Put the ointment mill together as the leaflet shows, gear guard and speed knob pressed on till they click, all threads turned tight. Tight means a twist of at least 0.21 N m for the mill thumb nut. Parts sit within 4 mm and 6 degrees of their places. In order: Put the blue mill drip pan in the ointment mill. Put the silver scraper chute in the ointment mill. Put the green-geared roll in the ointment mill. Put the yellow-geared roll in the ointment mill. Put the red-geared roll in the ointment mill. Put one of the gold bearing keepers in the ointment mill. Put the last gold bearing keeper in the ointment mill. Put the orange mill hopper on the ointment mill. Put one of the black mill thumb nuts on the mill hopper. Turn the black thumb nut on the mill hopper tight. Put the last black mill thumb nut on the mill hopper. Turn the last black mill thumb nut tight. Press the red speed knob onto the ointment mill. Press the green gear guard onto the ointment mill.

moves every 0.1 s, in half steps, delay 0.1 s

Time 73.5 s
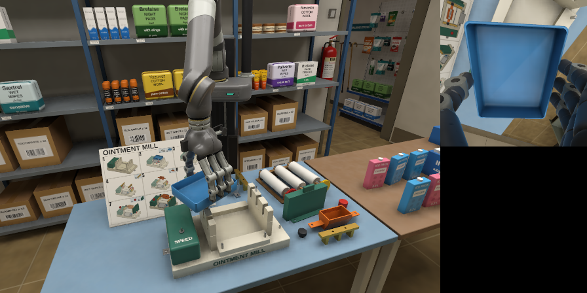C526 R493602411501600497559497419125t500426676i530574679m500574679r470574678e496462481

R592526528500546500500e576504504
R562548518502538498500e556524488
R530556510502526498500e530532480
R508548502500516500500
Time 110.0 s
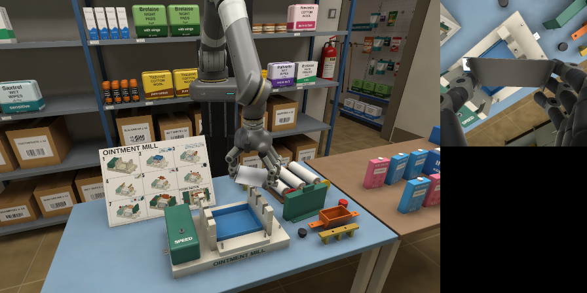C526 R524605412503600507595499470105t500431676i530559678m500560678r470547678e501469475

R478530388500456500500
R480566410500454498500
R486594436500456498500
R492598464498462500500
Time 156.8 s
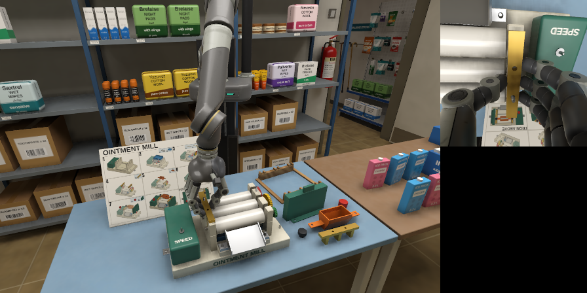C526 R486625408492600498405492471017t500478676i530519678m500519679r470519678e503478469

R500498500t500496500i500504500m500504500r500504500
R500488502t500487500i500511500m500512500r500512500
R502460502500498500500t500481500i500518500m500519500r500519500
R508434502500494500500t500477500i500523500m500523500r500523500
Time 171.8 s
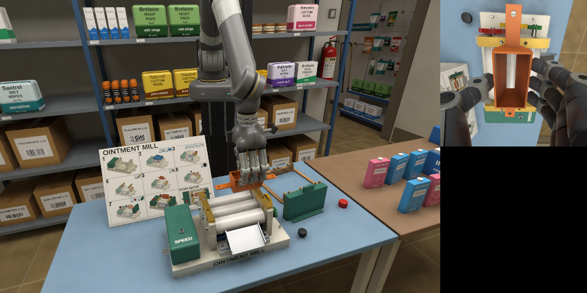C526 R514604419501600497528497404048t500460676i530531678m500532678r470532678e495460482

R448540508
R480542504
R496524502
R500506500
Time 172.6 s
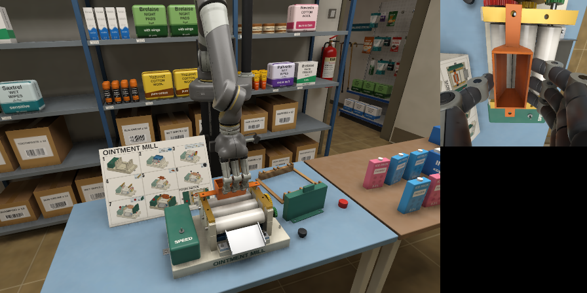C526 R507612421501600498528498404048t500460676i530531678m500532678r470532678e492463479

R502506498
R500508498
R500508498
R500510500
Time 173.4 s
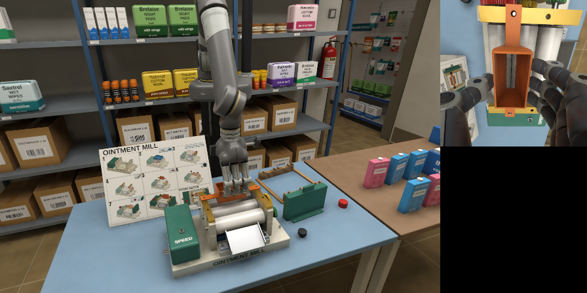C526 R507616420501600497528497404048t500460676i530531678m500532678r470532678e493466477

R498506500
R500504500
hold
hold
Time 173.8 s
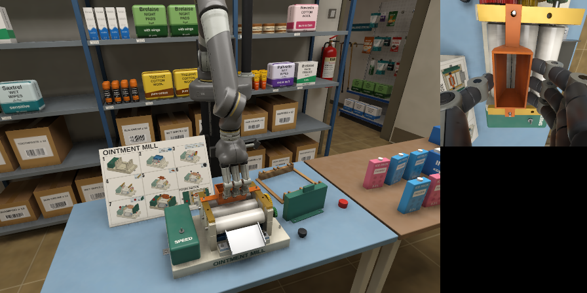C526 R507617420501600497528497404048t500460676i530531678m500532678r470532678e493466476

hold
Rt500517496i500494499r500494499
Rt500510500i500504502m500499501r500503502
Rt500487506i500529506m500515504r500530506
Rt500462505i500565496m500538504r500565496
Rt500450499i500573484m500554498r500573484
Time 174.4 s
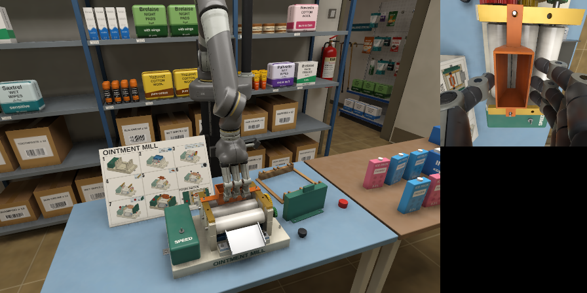C526 R507617420501600497528497404077t500448681i530563684m500548683r470564684e493466476

Rt500460495i500559475r500558475
Rt500480495m500522495
Rt500490497i500517488m500508498r500516488
Rt500494497i500507495m500503499r500507495
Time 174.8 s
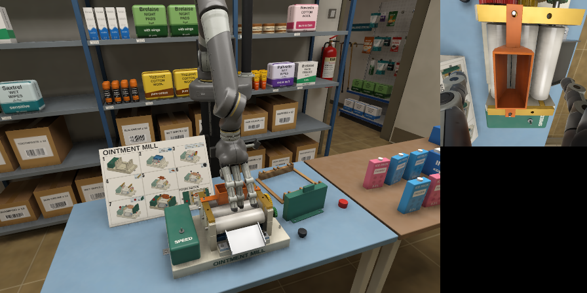C526 R507617420501600497528497404152t500410677i530621659m500590678r470621660e493466476

R500496500t500501499i500503497m500496500r500504497
R500472500t500511499m500488500
R502446504500496500500m500489500
R514438520500476500500t500509499m500490499
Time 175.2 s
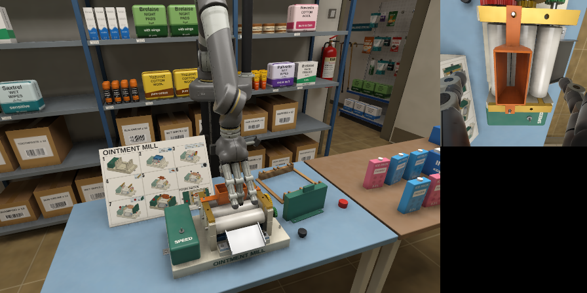C526 R507611420501600497530497405138t500418677i530620661m500580679r470623658e492462480

R528450538500452502500t500508499m500489499
R538478558502436502500t500507500m500489500
R544508572502430502500t500507500m500488500
R542538574502428502500t500507499m500487500
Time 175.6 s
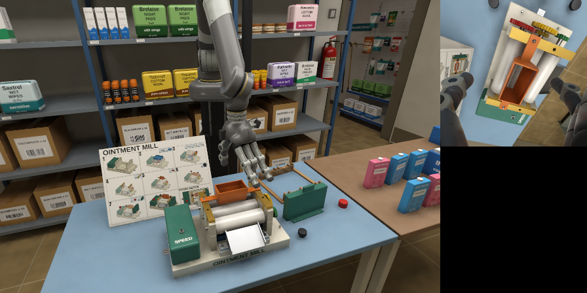C526 R515606432501600497568498427117t500426676i530619662m500566678r470623659e492456486

R540558570502426502500t500507499m500488500
R536572564502428502500t500508500m500495500
R536578558502428502500t500508500m500495500
R534580554500428502500t500509500m500496500
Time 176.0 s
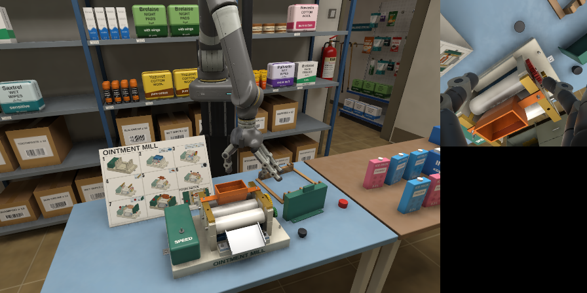C526 R524621447500600499597500476098t500434676i530619662m500556678r470623659e498462480

R532578552500430500500t500510500m500496500
R528572546500438500500t500499500m500498500
R524564540500446500500t500503500i500504497m500490499r500500499
R520550532500458500500t500501500i500505495m500499500r500502498
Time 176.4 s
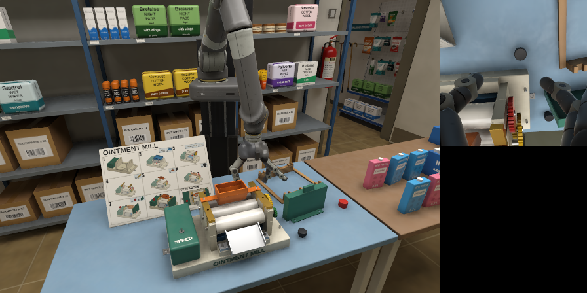C526 R531637457500600499597500526088t500439676i530620661m500550678r470622659e511473474

R512534522500470500500t500505500
R506518512500484500500t500505500i500503497
Rt500501500m500499500
R500500500500500500500t500507500i500497503m500488499r500501499
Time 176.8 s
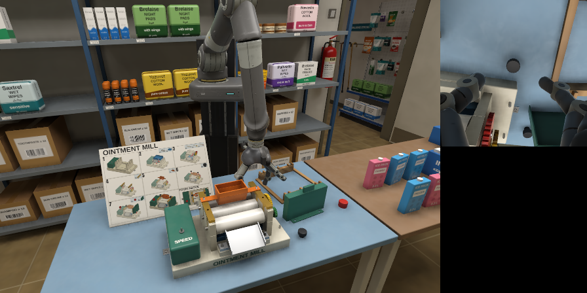C526 R532642460500600500592500539084t500444676i530625657m500551678r470622660e517476473

Rt500502500i500501500m500501500r500504496
R498502500t500503500m500498500r500503497
R498514500500498500500t500510500i500501499m500492501
R500530500500494500500t500512500m500488500
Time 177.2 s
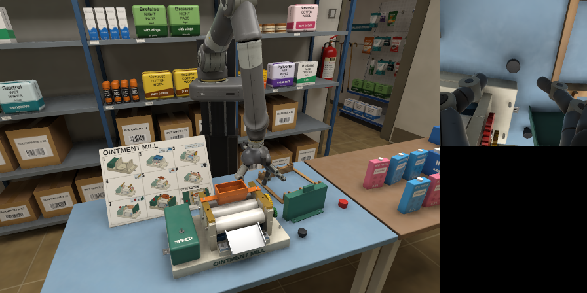C526 R532643460500600500592500540073t500448676i530624658m500545678r470621660e517477473

R500544500500492500500t500512500m500488500
R500552498500492500500t500512500m500488500
R498550500t500512500m500488500
R500540500498498500500t500513500m500488500
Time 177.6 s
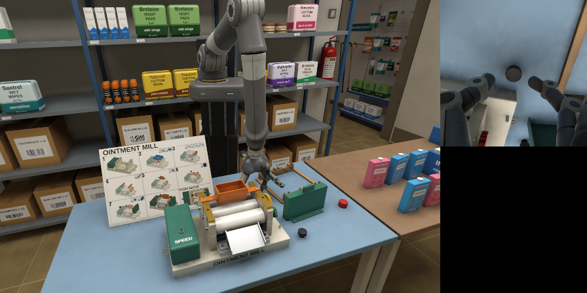C526 R532654460500600500589500545043t500463676i530622660m500529678r470621660e524487470

R500524500t500513500m500489500
R500512500t500513500m500495500
R500506500500500500500t500506500m500496500
Rt500503498i500502498m500492497r500503497
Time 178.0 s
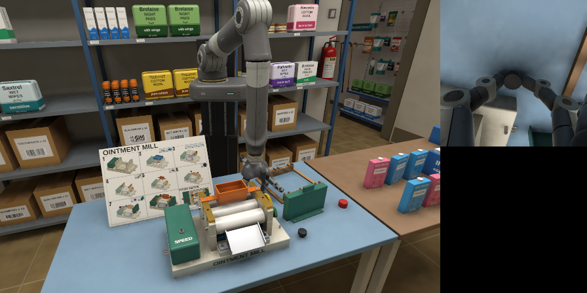C526 R532658460500600500589500545026t500474677i530622660m500523679r470621660e527490470

R500502500t500506497i500498501m500485495r500499500
Rt500510496i500494505m500479492r500495504
Rt500511496i500493506m500481493r500494505
Rt500512496i500494504m500481493r500495504
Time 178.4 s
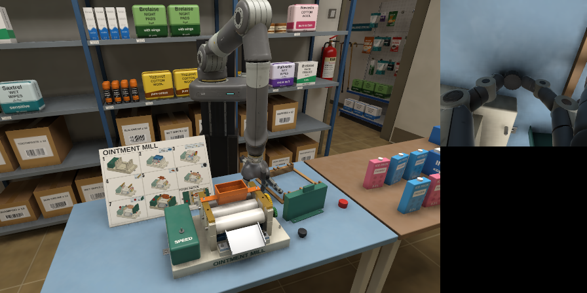C526 R532658460500600500589500545024t500473676i530615666m500521678r470613666e527490470

R498496500i500495503r500496503
R494476500i500495503
R484454500i500493505r500497502
R454436494i500492505
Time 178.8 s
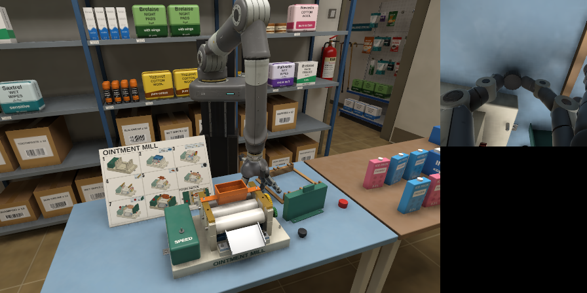C526 R531653460500600500589500545024t500473676i530608670m500521678r470609669e524485471

R424428490500502500500i500495503
R410424488502518500500i500501499r500499500
R404422486502536500500i500500499r500499501
R402418482500546500500i500498501r500497502e378432538
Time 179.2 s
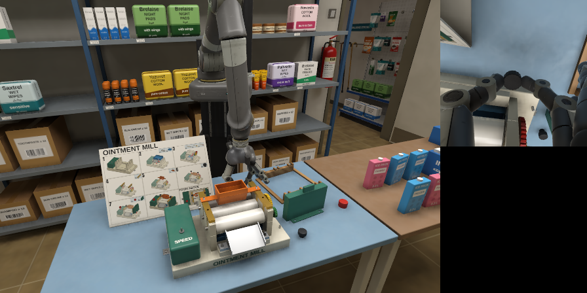C526 R512636457500600499595500532024t500473676i530604672m500521678r470607670e499470474

R406416480500554500500i500496502r500496502e392434552
R420408470502558500500i500495502r500499501e400438562
R436400456502558500500r500499500
R462410430502556500500i500497501r500498501
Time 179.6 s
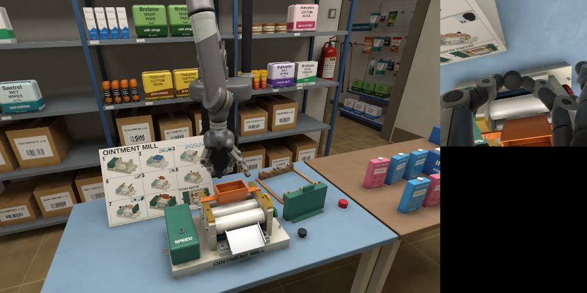C526 R494615451499600499600500491024t500473676i530598675m500521678r470605672e479456488

R484428402502556500500i500497501r500499500
R486456382502558500500r500497501
R476484376500556500500
R470508390500540500500r500495502
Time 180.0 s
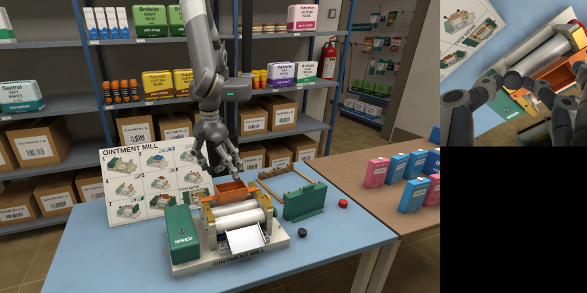C526 R489605427499600500586501450024t500473676i530595676m500521678r470601673e476458486

R472526410500522500500r500495502
R480538444498510500500r500495502
R490540474
R496526494
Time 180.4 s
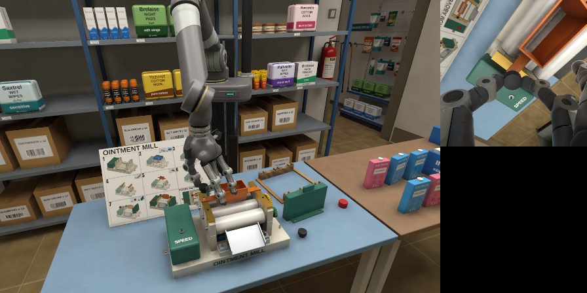C526 R484612414500600501580501441024t500473676i530595676m500521678r470596676e474468477

R500510500
hold
hold
hold
R500502500
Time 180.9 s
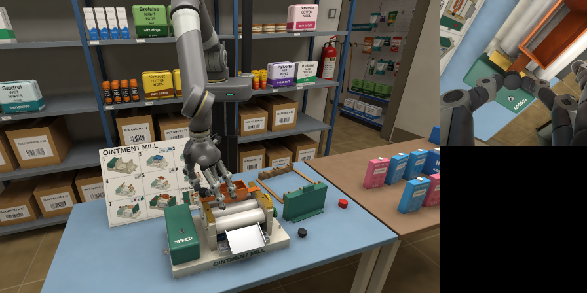C526 R484613414499600500581500441024t500473676i530595676m500521678r470595676e474469477

R500506500
R500510500
R500510498
R500510500
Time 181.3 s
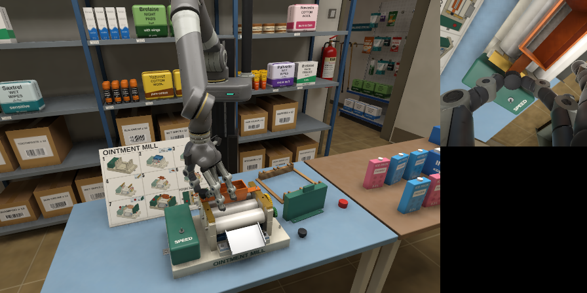C526 R484615413499600500581500441024t500473676i530595676m500521678r470595676e474470476

R500510500
hold
R500500500
hold
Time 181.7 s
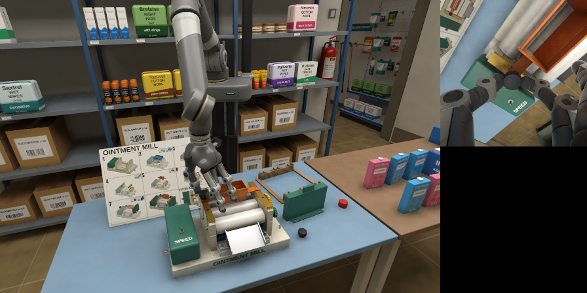C526 R485616414499600500581500441024t500473676i530595676m500521678r470595676e474470475

hold
hold
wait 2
R500500498500546500500
R500500498500592500500
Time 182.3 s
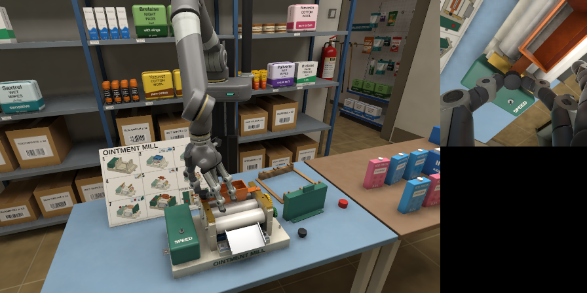C526 R485616414500600500571500430024t500473676i530595676m500521678r470595676e476470475

R500502498500606500500
R500500498498608500500
R500500500498608500500
R502502500500606500500
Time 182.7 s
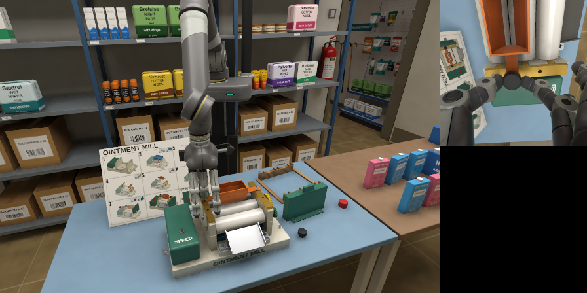C526 R484616414500600499496499400024t500473676i530595676m500520678r470595676e485469475

R502500500500606500500
R502500500500606500500
R504500498500606500500
R504500498498608500500
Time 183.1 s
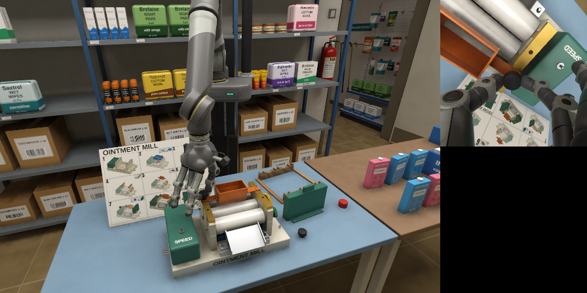C526 R484616414500600500423500436024t500473676i530595676m500521678r470595676e495470474

R504500498498608500500
R504500498500606500500
R504500496500606500500
R504500496498606500500
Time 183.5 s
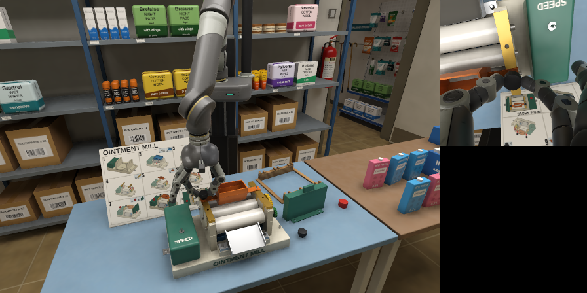C526 R484616414500600500401500514024t500473676i530595676m500521678r470595676e505471474

R504500496498606500500
R504500496500606500500
R504500494500608500500
R504500494498608500500
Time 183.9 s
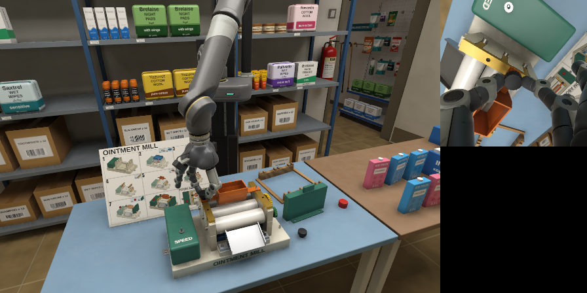C526 R484616414500600501444499583024t500474676i530595676m500522678r470595676e516475474

R502500494498606500500
R502500494498598500500
R502500494498560500500
R502500496498520500500t500509497
